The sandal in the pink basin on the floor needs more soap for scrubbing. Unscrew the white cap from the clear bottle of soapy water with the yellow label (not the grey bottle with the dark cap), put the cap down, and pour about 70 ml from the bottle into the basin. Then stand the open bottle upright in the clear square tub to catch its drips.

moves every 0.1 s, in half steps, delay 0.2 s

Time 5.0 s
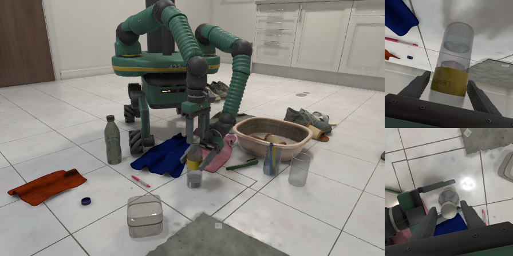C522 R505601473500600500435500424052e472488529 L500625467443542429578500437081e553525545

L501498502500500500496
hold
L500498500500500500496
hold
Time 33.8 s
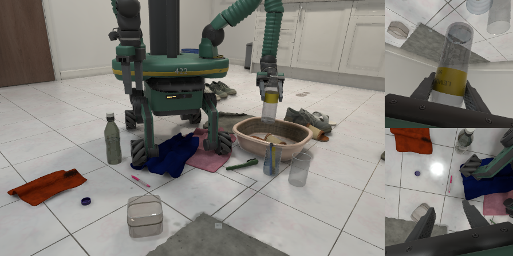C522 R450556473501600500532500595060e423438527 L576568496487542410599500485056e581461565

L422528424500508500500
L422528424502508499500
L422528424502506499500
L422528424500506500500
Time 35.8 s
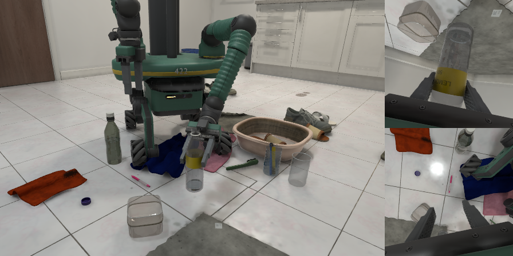C522 R450556473501600500532500595060e423438528 L502598422472542414595500469056e547501510

hold
L497496499
L477496491e491508497
L453496483
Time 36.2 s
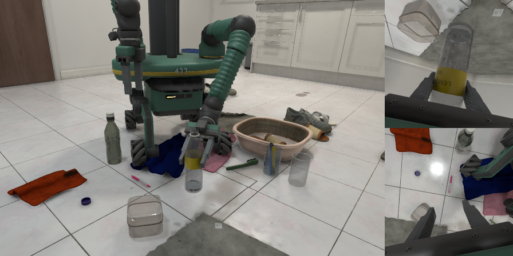C522 R450556473501600500532500595060e423438528 L501598422472542414595500469056e546501510

L432494473
L417492468
L411494465
L411494465
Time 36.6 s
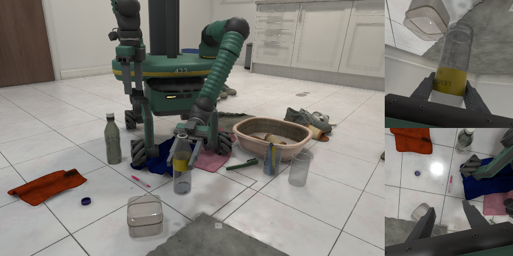C522 R450556473501600500532500595060e423438528 L488598417472542414595500469056e537504508

L410494468
L415500469
L437530477498500501500
L462562486
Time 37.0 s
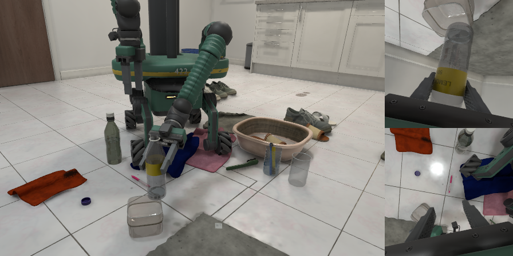C522 R450556473501600500532500595060e423438528 L469598410472542414595500469056e521509507

L485584495
L497588499
L504572502
L504548502
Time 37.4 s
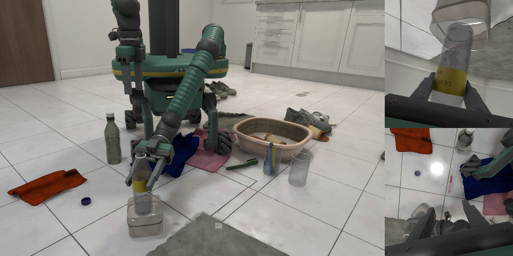C522 R450556473501600500532500595060e423438528 L463614407472542413595500469056e514528509

L502530503
L501520502
L503512501
L501506502
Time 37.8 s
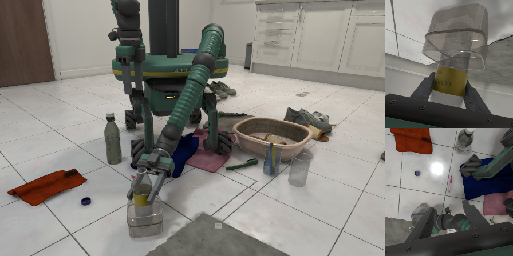C522 R450556473501600500532500595060e423438528 L463623408472542413595500469056e511537512

L500500500
hold
hold
hold
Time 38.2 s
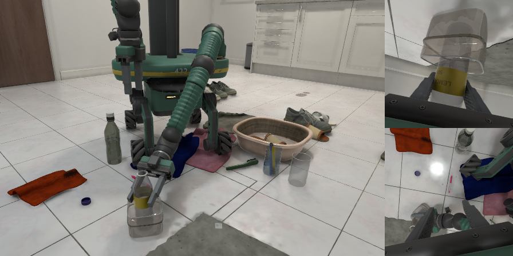C522 R450556473501600500532500595060e423438528 L464624408472542413595500469056e511539513

L501498502500500500539
hold
L500496500
hold
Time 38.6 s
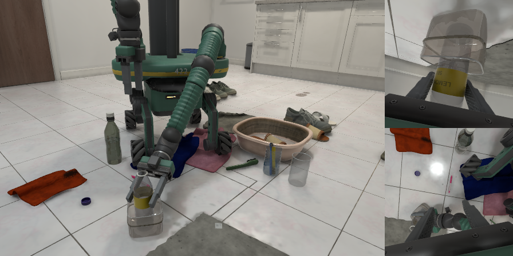C522 R450556473501600500532499595060e423438528 L464624408472542414595500469079e511539513

hold
hold
L504492514
L511482538
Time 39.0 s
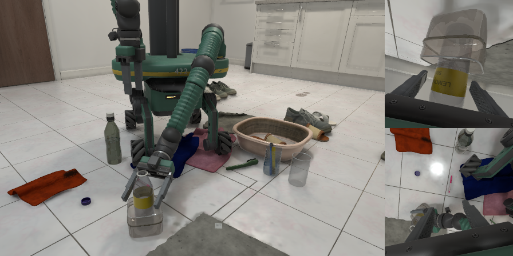C522 R450556473501600500532499595060e423438528 L464624408472542414595500469095e511539513

L520470561500500500504e550436474
L526462581e557428477
L528450587
L527438582
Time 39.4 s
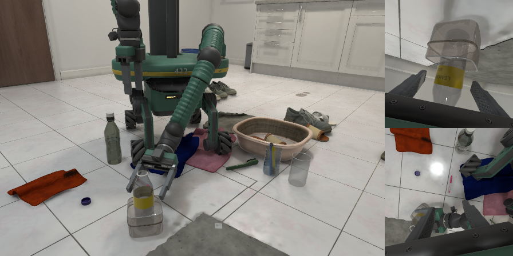C522 R450556473501600500532499595060e423438527 L467619420472542414595500469099e520526508

L524424570
L522414562
L517422551498500501500
L512440537
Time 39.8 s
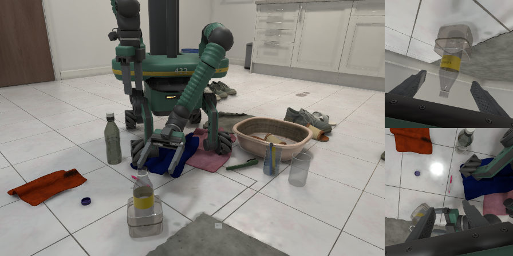C522 R450556473501600500532499595060e423438527 L473605436472542414595500469099e528507507

L507462522
hold
hold
hold
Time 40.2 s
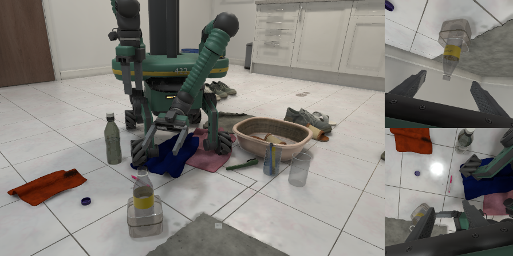C522 R450556473501600500532499595060e423438527 L474596441472542414595500469099e531499508

hold
hold
hold
hold
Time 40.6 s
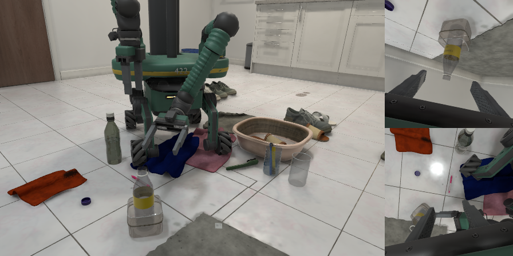C522 R450556473501600500532499595060e423438527 L474597441472542414595500469099e531499507

hold
hold
hold
hold
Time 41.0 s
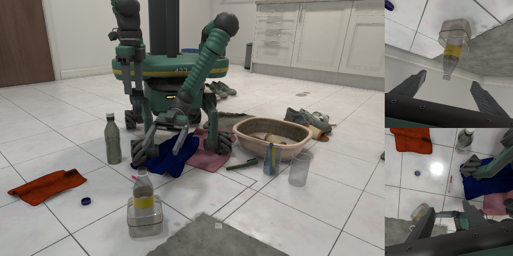C522 R450556473501600500532499595060e423438527 L474597441472542414595500469099e531499507

hold
hold
hold
hold
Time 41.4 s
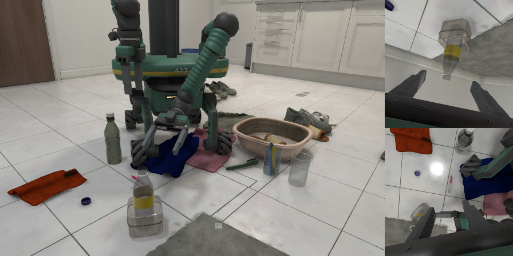C522 R450556473501600500532499595060e423438527 L474597441472542414595500469099e531499507

hold
hold
hold
hold
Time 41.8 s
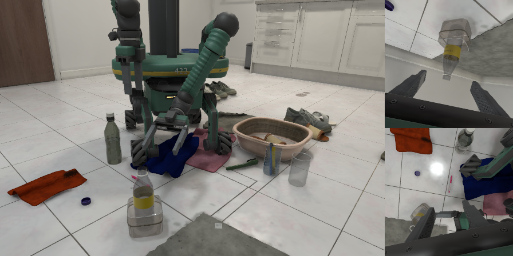C522 R450556473501600500532499595060e423438527 L474597441472542414595500469099e531499507

done
